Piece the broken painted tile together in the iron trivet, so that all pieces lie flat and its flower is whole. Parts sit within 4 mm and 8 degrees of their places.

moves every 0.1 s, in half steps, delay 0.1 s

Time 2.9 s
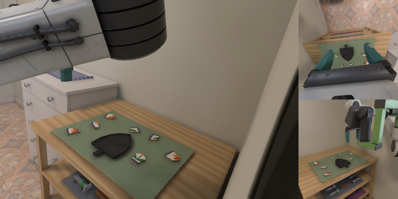C520 R434538365500600500416500554094e489497306

hold
B502502500
B508507500
B516514500
B524520500
B529524500
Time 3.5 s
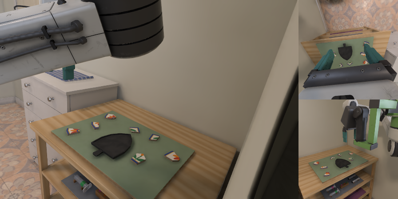C520 R433538371500600500416500554094e488497310

B533527500
B534528500
B533528500
B531526500
B526522500
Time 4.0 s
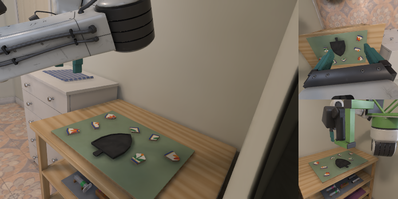C520 R430538394500600500416500554094e486497333

B520516500
B512510500
hold
hold
hold
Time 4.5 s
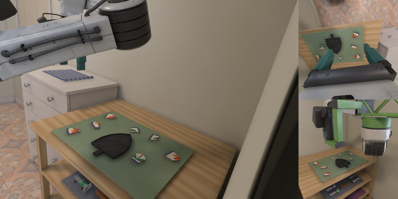C520 R429538404500600500416500554094e484497345

hold
hold
R499506504500506500476
R497518508500516500500
R496544516500536500500
R493570523500556500500
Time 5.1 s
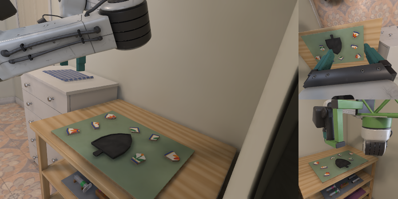C520 R429540405500600500419500558094e484497345

R490594527500576500500
R490608529500586500500
R490616527502592500500
R490618527502594500500
R491616525502594500500
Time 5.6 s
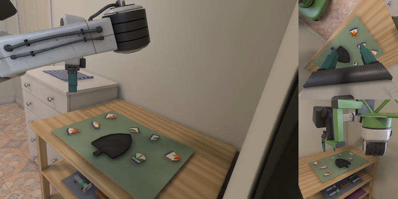C520 R427565412500600499473501596070e484501352

R491616523502592500500
R491616523502592500500
R489616523500592500500
R489604519500584500500
R492586515502570500500
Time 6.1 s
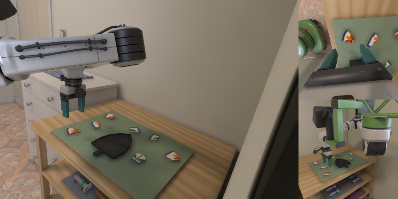C520 R424596418500600500554500584070e482513365

R495556509502546500500
R497530506500526500500
hold
R500502500
hold
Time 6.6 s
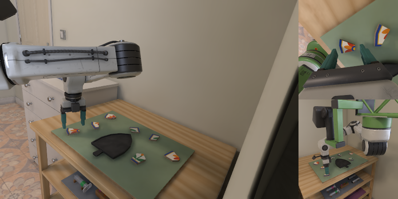C520 R423610420500600500582500558070e481521370

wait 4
R500502500
R498508498
R497518496
R497522496
R498522498
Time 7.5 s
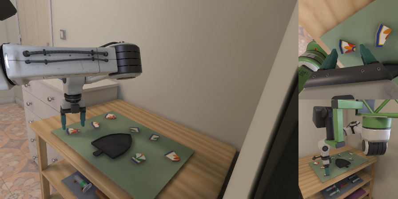C520 R423612420500600500582500558070e481522370

R500518500
R500514500
R500510500
hold
hold
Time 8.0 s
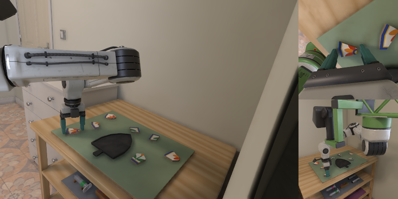C520 R422616420500600500582500558070e481525371

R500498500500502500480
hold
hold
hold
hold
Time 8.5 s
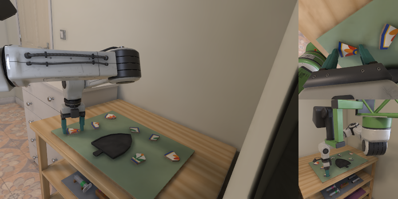C520 R423616420500600500582500557060e481525371

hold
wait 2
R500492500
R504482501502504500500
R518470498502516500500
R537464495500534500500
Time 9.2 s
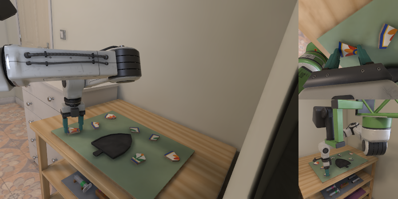C520 R423615420500600500583500556054e481524371

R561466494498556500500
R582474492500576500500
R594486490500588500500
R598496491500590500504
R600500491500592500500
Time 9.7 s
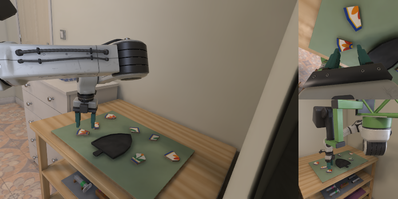C520 R440608418500600500600500505050e487519357

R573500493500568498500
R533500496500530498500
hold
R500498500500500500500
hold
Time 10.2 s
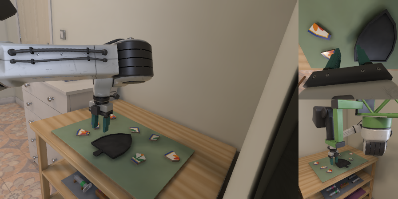C520 R455608417500600500591500459049e489518348

hold
R492500501500494500520
R482500502500484500500
R457502504500462500500
R434506508500442500500
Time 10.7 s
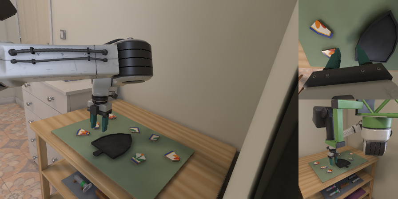C520 R452608417500600500594500466049e489518349

R422510510500432500500
R426510509500434500500
R447510505500452500500
R469508502500472500500
hold
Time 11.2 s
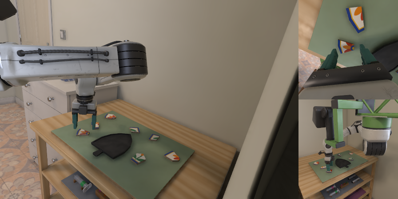C520 R435610419500600500599500517069e485520360

R496500499500496500500
hold
hold
hold
R500504500
R500512500
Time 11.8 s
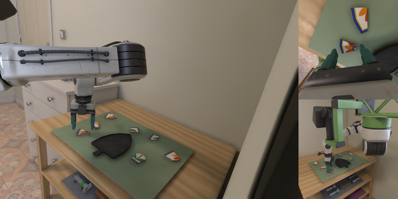C520 R434611419500600500598500521069e485521362

R500518500
R500520500
R500520500
R500516500500500500480
R500510500
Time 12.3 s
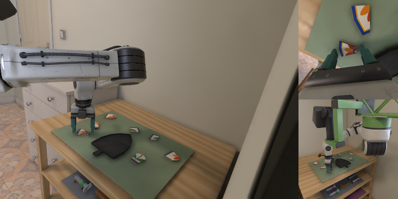C520 R434616419500600500598500520069e485523362

hold
hold
hold
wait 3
R500492500500502500500
R504482499500504500500
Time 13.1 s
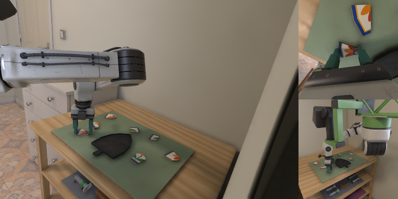C520 R434617419500600500598500520054e485524363

R518470498500516500500
R535464496500532500500
R559468494500554502500
R580474492500572500500
R590484490500584500500
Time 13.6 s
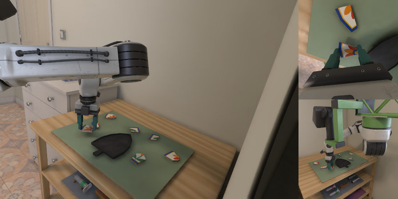C520 R442610418500600500600500497054e487520356

R592494490500588500500
R596502488500588500500
R594504490500586500500
R584506491500576500500
R569508493500564500500
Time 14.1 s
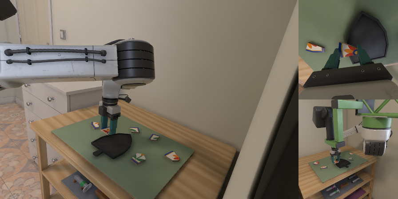C520 R466608416500600500569500427054e490518343

R547508494500544498500
R527506497500524498500
R510504499
R502502500500502500500
hold
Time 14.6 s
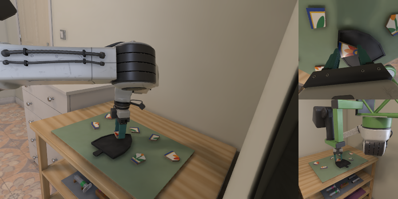C520 R477610415500600500539500408054e491520339

R498498500
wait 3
R500500498
R500502498
R500504498500498500500
R500506498
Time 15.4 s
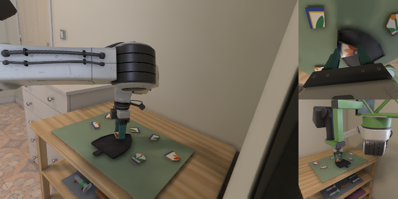C520 R477610414500600500539500408054e491520339

R500508500
R500508500
R498508500
R500508500
R500506502
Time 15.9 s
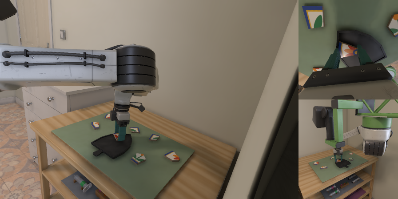C520 R477613414500600500540500408054e491521339

R500504502500500498510
R498502502500500498505
hold
R500500500
hold
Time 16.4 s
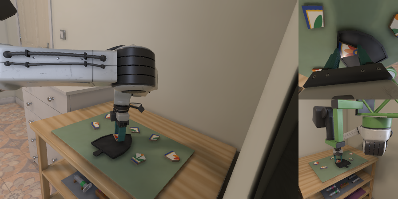C520 R477614415501600500540500408055e491521340

hold
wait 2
R500490500
R500482500
R502474502500502500500
R505470507
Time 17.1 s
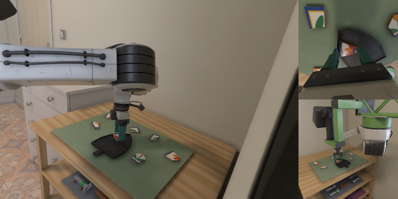C520 R477611415501600500540500408059e491520340

R513474526500508500500
R524484546500514502500
R535496569500522502500
R542506580500526500500
R540514580500524500500
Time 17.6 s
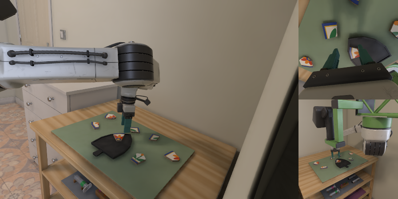C520 R483607426500600500528500404059e489520346

R537516569500522500500
R526514546500516500500
R513510524
R505504509
hold
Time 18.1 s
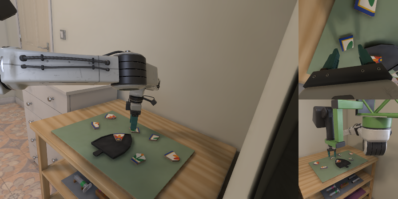C520 R490611439499600499515499401059e486527360

hold
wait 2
R500506500
R500512500500502500500
R500518500
R500520500
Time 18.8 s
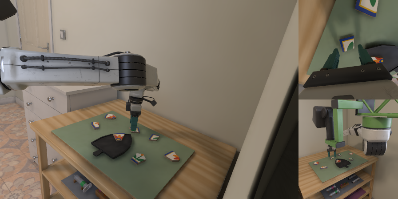C520 R490612439500600500514500401059e486528361

R500520500
R500516500500500498479
R500510500
hold
hold
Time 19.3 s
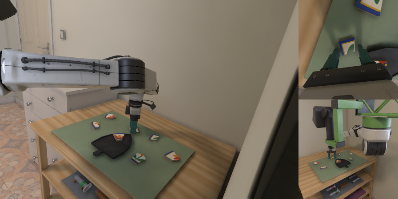C520 R490616439500600500514500401059e486530362

hold
R500500500
hold
hold
R500492500
R498482498500496500500
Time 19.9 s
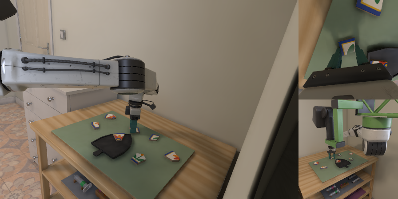C520 R490617439500600500514500401043e485530362

R491470489500480500500
R483464476500462500500
R473466460500436502500
R466472449500414502500
R459486442500402500500
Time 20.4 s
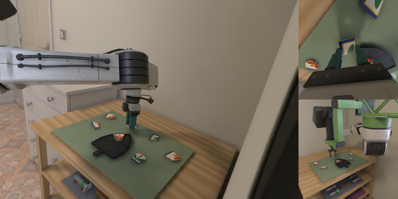C520 R486609433500600500548500412043e487525356

R457494440500398500500
R457498440498398500500
R457500440498398500500
R455500440498396502500
R458500438500396502500
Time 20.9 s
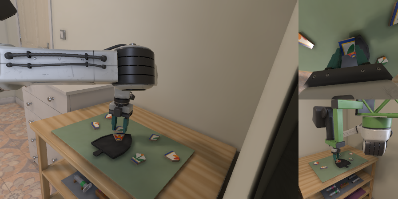C520 R475608418501600500599499486043e490521343

R457500440500396500500
R459504442500398500500
R463506447498408500500
R468508453498424500500
R478508469498448500500
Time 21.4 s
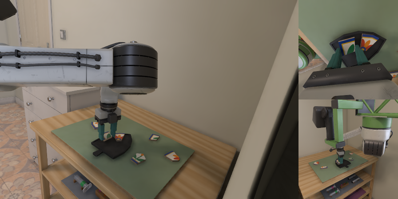C520 R464609403501600500573499568043e491520331

R488506484500472502500
R495504495500488502500
R498500498
hold
hold
hold
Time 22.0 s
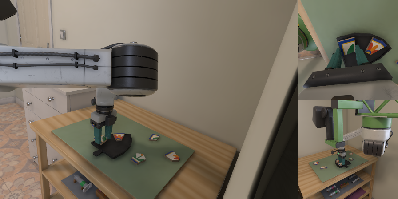C520 R462610399500600500559500581043e491520329

R500500500
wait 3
R500500500
R502502500
R502504500
R500506500502500502500
R500508500
R500508500
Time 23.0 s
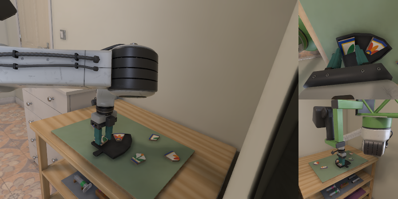C520 R462611399499600500559500581043e491521328

R500508500
R500508500
R498508500
R496504499500500500510
R498502498500500500505
